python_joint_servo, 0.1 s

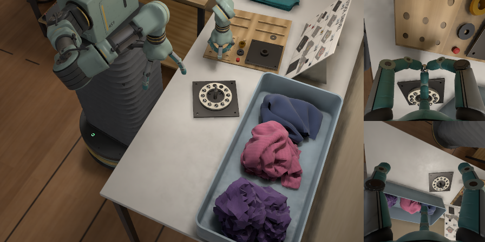R joints 116 38 -86 102 -114 132 110, 444 -181 1116, 0 0 -100, 0 100 0, 142, tips 0 -82 147, 71 41 147, -71 41 147. L joints 80 47 -86 111 -133 109 86, 462 225 844, 0 0 -100, 55 84 0, 14, tips 0 15 132, 13 -7 132, -13 -7 132. Torso joints 311. Base. Camera 1000 -848 2110, -32 45 -83, 83 55 -2
right.servo_j([2.024, 0.664, -1.496, 1.783, -1.985, 2.310, 1.913])
right.gripper.move(0.142)
right.move_thumb(0.000, -0.082, 0.147)
right.move_index(0.071, 0.041, 0.147)
right.move_middle(-0.071, 0.041, 0.147)
left.servo_j([1.389, 0.813, -1.493, 1.935, -2.322, 1.903, 1.495])
left.gripper.move(0.014)
left.move_thumb(0.000, 0.015, 0.132)
left.move_index(0.013, -0.007, 0.132)
left.move_middle(-0.013, -0.007, 0.132)
torso.move(0.311)
base.move(0.000, 0.000, 0.000)

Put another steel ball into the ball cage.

left.servo_j([1.410, 0.627, -1.495, 1.770, -2.330, 1.922, 1.520])
left.gripper.move(0.000)
left.move_thumb(0.000, 0.012, 0.130)
left.move_index(0.009, -0.005, 0.130)
left.move_middle(-0.009, -0.005, 0.130)
base.move(0.000, 0.000, -0.001)
